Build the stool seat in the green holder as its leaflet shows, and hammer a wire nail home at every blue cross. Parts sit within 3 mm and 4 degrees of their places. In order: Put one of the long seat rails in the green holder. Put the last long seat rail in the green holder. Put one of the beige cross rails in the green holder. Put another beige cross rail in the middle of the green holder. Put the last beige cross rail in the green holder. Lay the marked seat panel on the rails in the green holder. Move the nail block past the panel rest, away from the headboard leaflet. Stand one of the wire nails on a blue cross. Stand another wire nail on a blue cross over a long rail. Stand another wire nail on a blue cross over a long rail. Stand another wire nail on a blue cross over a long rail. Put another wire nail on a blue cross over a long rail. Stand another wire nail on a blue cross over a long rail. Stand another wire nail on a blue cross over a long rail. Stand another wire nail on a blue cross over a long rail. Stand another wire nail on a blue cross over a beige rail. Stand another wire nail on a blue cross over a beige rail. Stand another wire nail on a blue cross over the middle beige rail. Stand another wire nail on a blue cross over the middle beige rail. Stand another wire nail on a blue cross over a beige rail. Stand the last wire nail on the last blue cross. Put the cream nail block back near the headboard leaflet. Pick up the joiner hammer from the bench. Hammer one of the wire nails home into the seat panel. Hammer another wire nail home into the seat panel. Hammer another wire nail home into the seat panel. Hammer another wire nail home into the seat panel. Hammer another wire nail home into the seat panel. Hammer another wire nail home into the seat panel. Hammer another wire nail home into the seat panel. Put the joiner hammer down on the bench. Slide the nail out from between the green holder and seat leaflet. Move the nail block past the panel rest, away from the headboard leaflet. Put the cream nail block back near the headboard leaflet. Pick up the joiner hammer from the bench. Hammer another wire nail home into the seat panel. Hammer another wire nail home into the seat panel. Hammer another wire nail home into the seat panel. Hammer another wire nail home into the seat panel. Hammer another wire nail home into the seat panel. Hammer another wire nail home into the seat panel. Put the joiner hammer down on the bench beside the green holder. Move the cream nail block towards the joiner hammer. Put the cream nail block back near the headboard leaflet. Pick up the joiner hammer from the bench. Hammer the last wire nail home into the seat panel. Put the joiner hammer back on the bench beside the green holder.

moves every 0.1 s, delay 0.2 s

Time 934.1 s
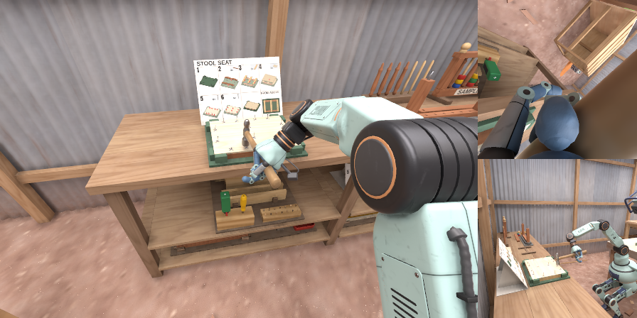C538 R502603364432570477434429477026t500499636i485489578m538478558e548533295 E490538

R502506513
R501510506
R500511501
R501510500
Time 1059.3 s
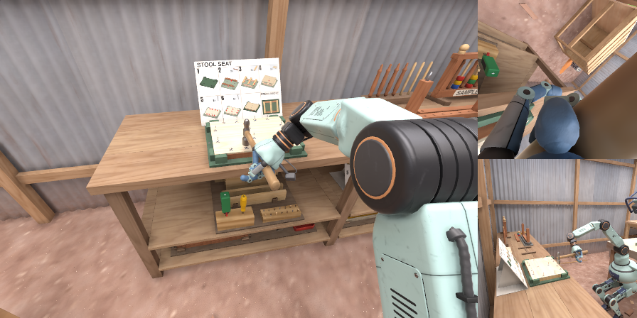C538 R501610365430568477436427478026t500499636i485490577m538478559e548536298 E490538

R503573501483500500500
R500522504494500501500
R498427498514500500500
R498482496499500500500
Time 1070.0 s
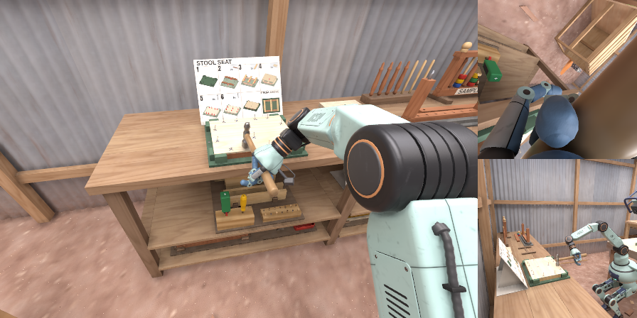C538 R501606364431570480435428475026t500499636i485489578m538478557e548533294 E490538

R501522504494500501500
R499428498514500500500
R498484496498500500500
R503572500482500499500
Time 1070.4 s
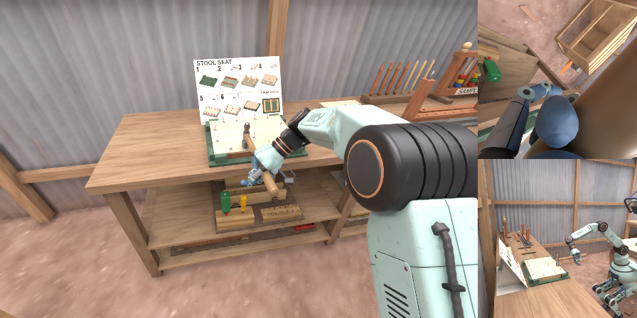C538 R501606364431569480435428475026t500499636i485489578m538478557e548533294 E490538

R501520504494500500500
R499427498514500500500
R498483496498500501500
R502573500482500500500
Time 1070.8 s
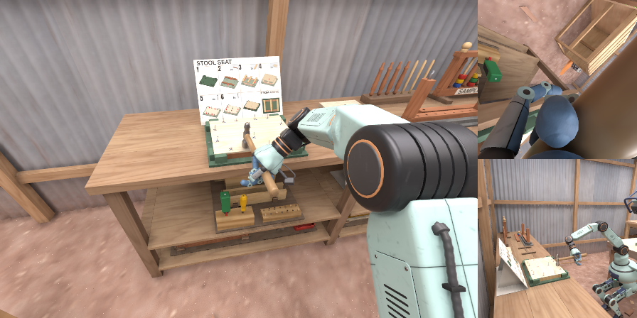C538 R501610365431569478435427477027t500499636i485490577m538478559e548533294 E490538

R500520504495500500500
R499427498514500500500
R498483496498500500500m442528463
R503572500483500499500
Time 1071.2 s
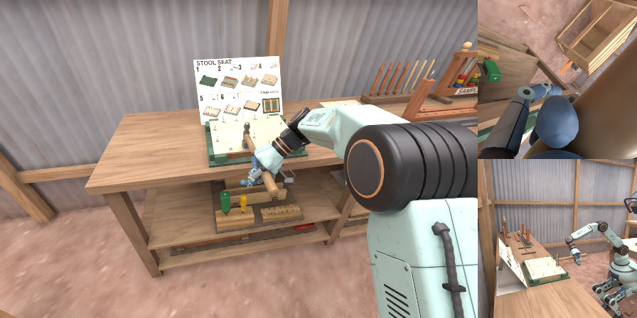C538 R501606364431569480435428475026t500499636i485490578m538478557e548533294 E490538

R500521504494500500500
R499427498514500500500
R498484496498499500500
R503573500482500500500
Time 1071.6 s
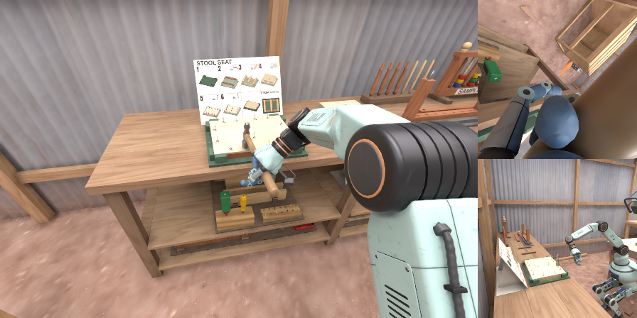C538 R501606364431570480435428475027t500499636i485489578m538478557e548533294 E490538

R500521504494500501500
R499427498514500500500
R498484496498500500500
R503572501482500499500
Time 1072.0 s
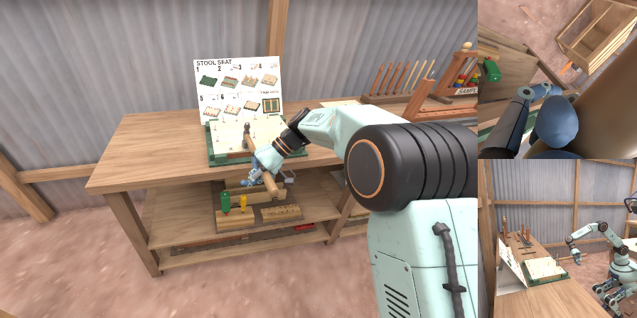C538 R501606364431569480435428475027t500499636i485489578m538478557e548533294 E490538

R501521504494500500500
R499428498514500500500
R498484496498500501500
R502574501482500500500
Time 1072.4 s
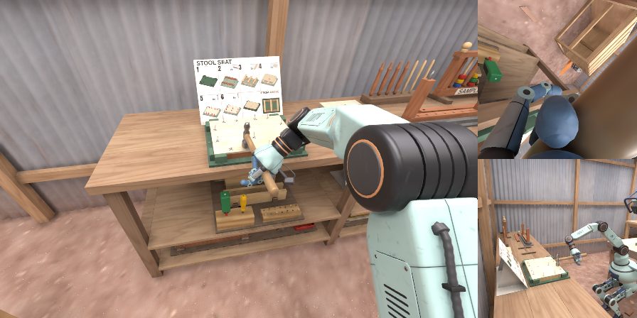C538 R501606364431570480435428475027t500499636i485489578m538478557e548533294 E490538

R501535505491500500500
R499444500510500500500
hold
R500497501497500500500
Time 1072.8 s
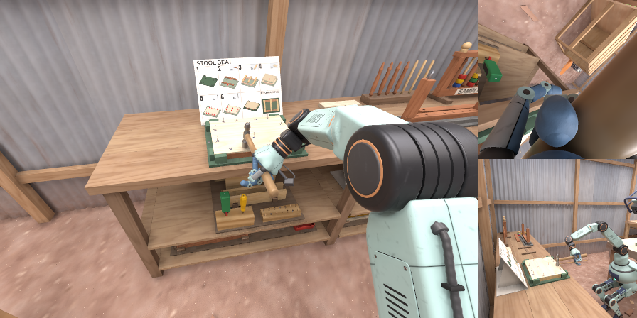C538 R501608365431570480435428475026t500499636i485490578m538478557e548534295 E490538

R501522503494500500500
R501520501496500500500
R501512499498500500500
R501508500
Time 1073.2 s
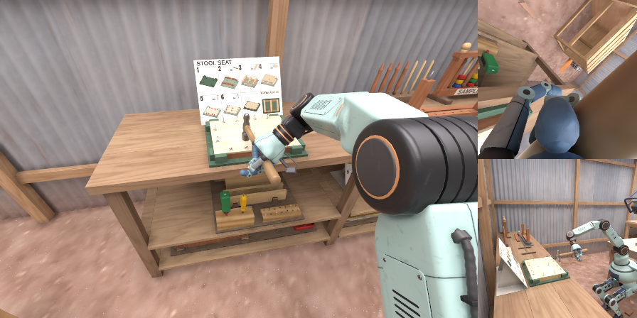C538 R500601365431569479435428476026t500499636i485490578m538478557e548533295 E490538

R501506500501500499500
R501504500
hold
R500500500
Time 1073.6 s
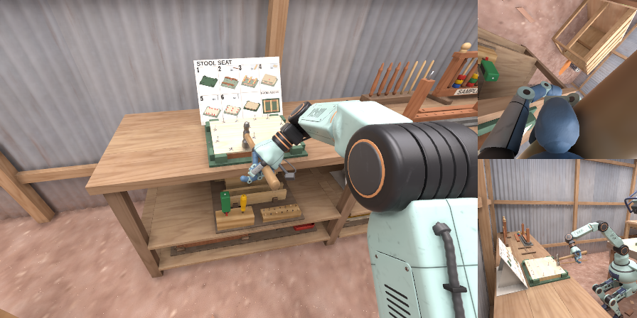C538 R501606365431568476435426479026t500499636i485490578m538478557e548536298 E490538

Ri530525443
hold
hold
R499457498510499500500m442528462
R499433496515499500500
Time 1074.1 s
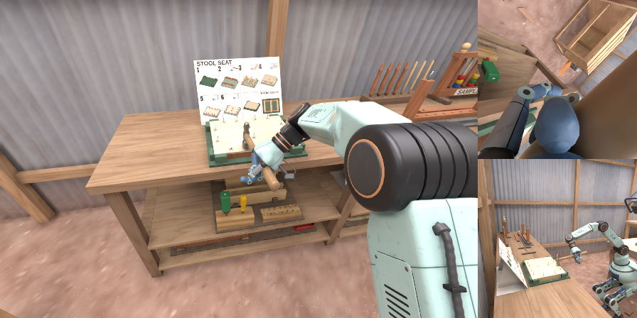C538 R501606365431568476435427479026t500499636i485490578m538478557e548535298 E490538

R501508496501500499500
R503587501484501499500
R500523504496500500500
R499429498515500500500
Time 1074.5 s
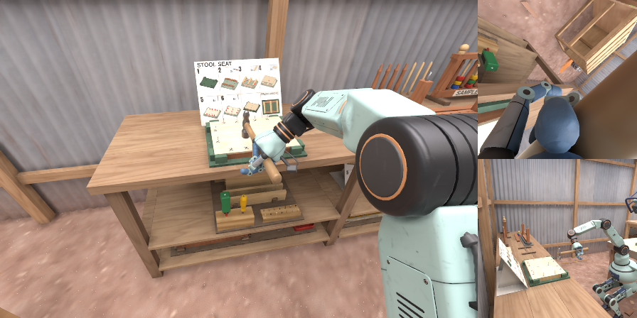C538 R501603365431569478435428477026t500499636i485489578m538478557e548531294 E490538

R498485496499500500500
R503574500483500499500
R501523504494500500500
R499428498514500500500i530524443
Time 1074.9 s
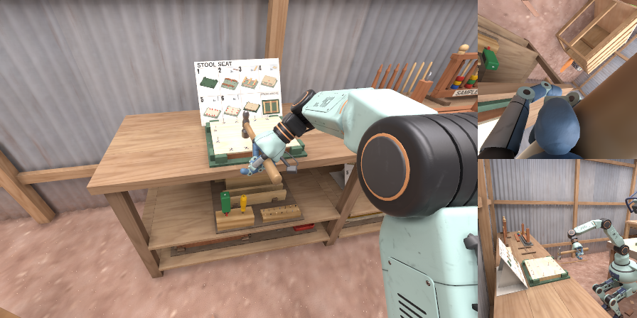C537 R501603365431570479435428476026t500499636i485489578m538478557e548530293 E490538

R498483496498500500500
R502573501482500500500
R500522505494500501500
R499428498514500500500
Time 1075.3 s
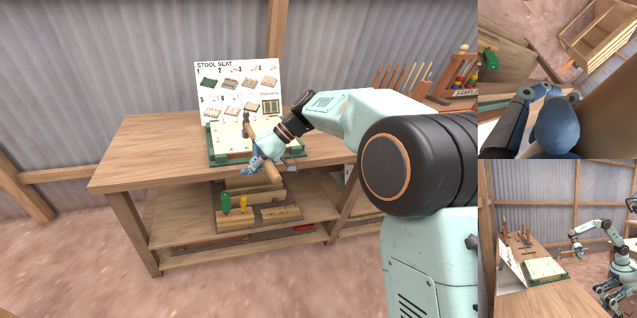C537 R501604365431570479435428476026t500499636i485489578m538478557e548530293 E490538

R498484495498500500500
R503574501482500499500
R500522505494500500500
R499427498514500500500
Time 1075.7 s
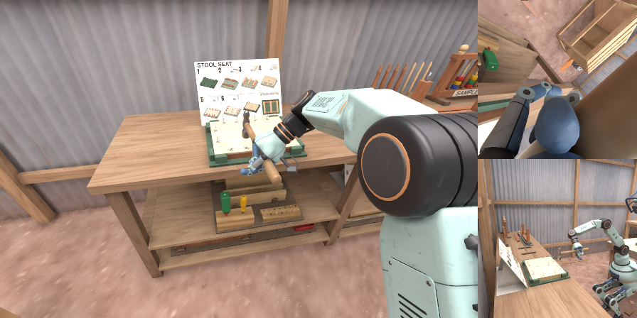C537 R501604365431569479435428476026t500499636i485490578m538478557e548530293 E490538

R498484495499500501500
R503574500483500500500
R500521504494500500500
R499426499514500500500
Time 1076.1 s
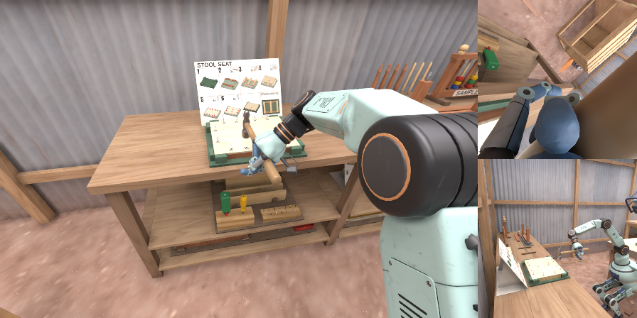C537 R501604365431569479435428476026t500499636i485490578m538478557e548530293 E490538

R498483496498499500500
R503572501482500499500
R500522504494500500500
R499427498514500500500
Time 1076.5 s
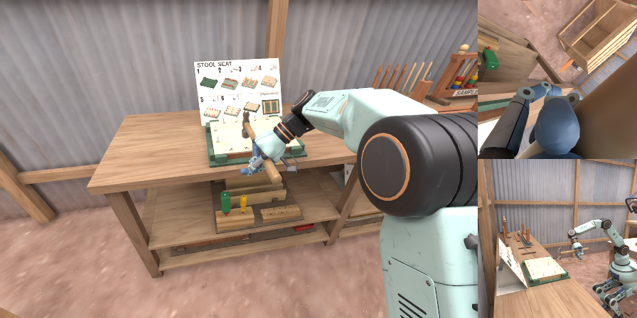C537 R501604365431570479435428476026t500499636i485490578m538478557e548530293 E490538

R498484496498500501500
R503573500482500500500
R500522504494500500500
R499427498514500500500
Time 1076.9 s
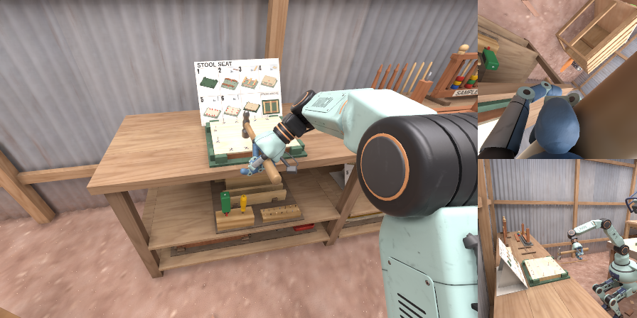C537 R501604365431569479435428476026t500499636i485490578m538478557e548530293 E490538

R498483496498500500500
R503575501482500499500
R501536505492500500500
R499444500510500500500
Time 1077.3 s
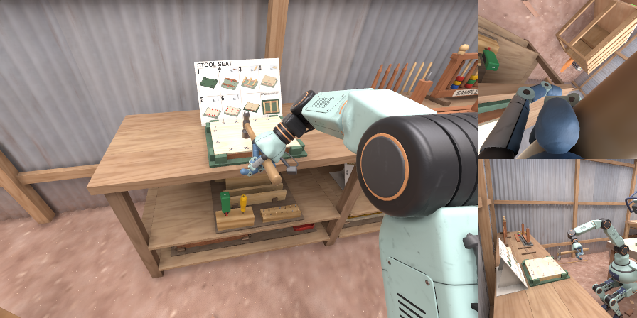C537 R501604365431570479435428476026t500499636i485490578m538478557e548530293 E490538

R496449498
R500495502498500500500
R501522503494500500500i530524443
R502520501496500500500
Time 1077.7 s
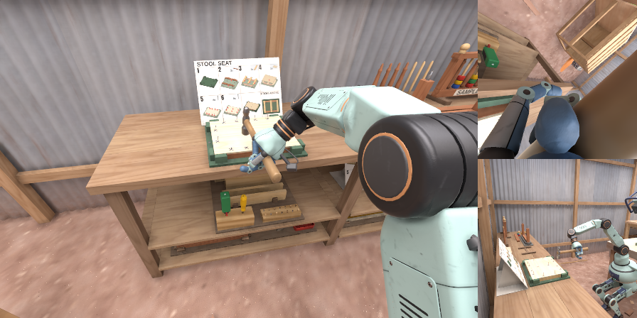C538 R500596365431570482435429472026t500499636i485490578m538478557e548530292 E490538

R501513499498500500500
R501508500i530525443
R501506500501500500500
R501504500
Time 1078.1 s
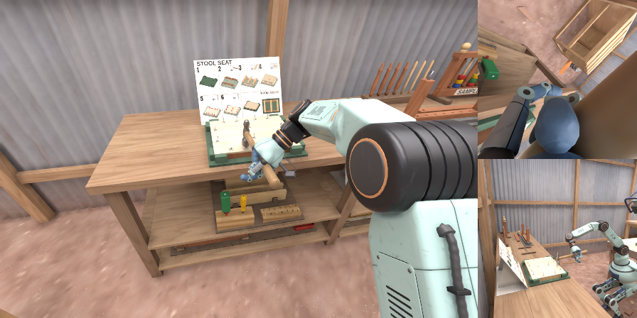C538 R501605365431568477435427478026t500499636i485490578m538478557e548535297 E490538

R500502500
R500500500502500499500
hold
hold
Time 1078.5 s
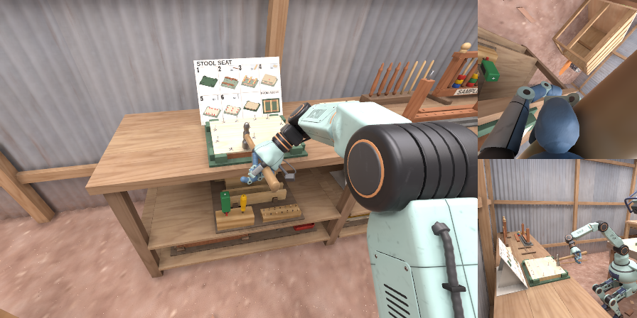C538 R501607365431568476435427478026t500499636i485490578m538478557e548536298 E490538

hold
R499457498510500500500
R498433496515500501500
R501507496501500500500
R503587500484500499500
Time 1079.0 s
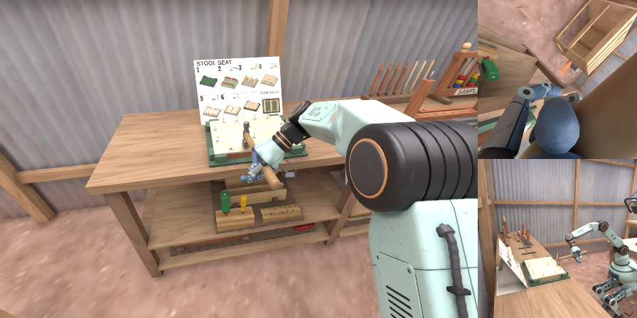C538 R501605365431569477435427478026t500499636i485490578m538478557e548532294 E490538

R500524504496500500500
R499428498515500500500m441528461
R498484496499500500500
R502573500483500499500
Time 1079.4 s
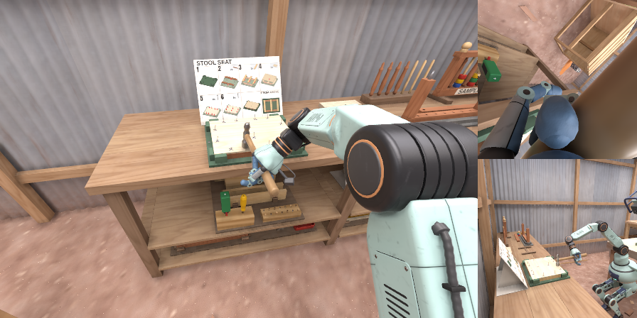C538 R501606364431569480435428475026t500499636i485489578m538478556e548533294 E490538

R500522504494500500500
R499426499514500500500
R499484496498499500500
R503574501482500500500i529525443
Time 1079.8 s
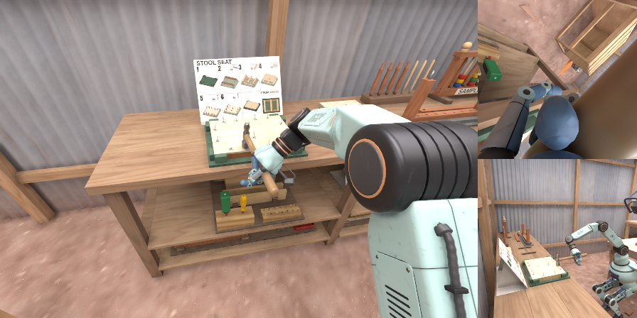C538 R501606364431570481435428474026t500499636i485489578m538478556e548532293 E490538

R500523504494500501500
R498427497514500500500
R498483496498500500500
R503572501482500499500
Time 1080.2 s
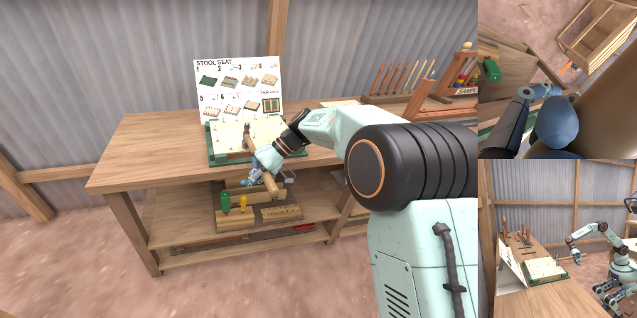C538 R501606364430569480436428474026t500499636i485489578m538478556e548533294 E490538

R501522504494500500500
R498427498514500500500i530524443m441528461
R498483496498500501500
R503573500482500500500
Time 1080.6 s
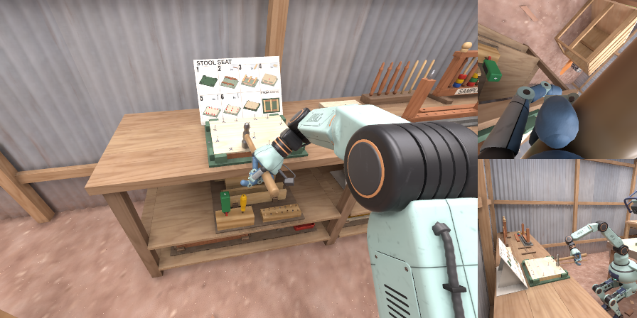C538 R501610365431569478436427476027t500499636i485490577m539478559e548533294 E490538

R501522504494500500500
R498427498514500500500
R498483497498500500500
R503575501482500499500
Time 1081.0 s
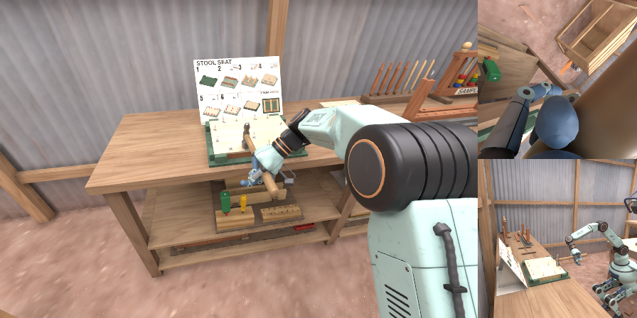C538 R501610365430568478436427476026t500499636i485490577m539478559e548533294 E490538

R501535505492500500500
R499443500510500500500
R497450498
R500497502498500500500
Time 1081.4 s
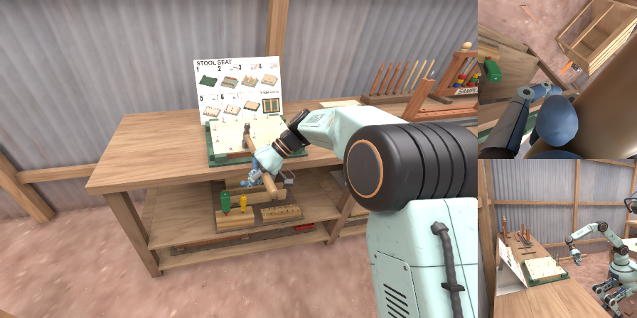C538 R501608365431570480435428475026t500499636i485490578m538478557e548534295 E490538

R501522503495500500500
R501520501496500500500
R501512499498500500500
R501508500500500500500
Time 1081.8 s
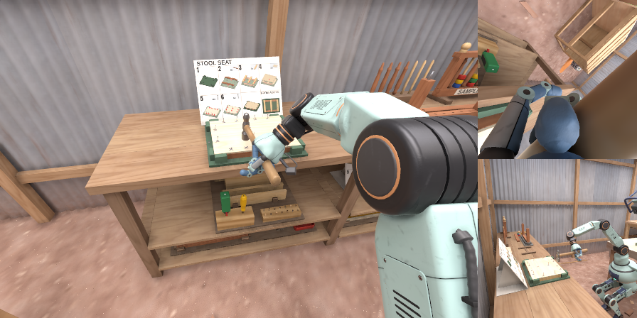C538 R500600365431569480435428474026t500499636i485490578m538478558e548533294 E490538

R501505500501500500500
R501504500m442528462
R501502500502500499500
hold
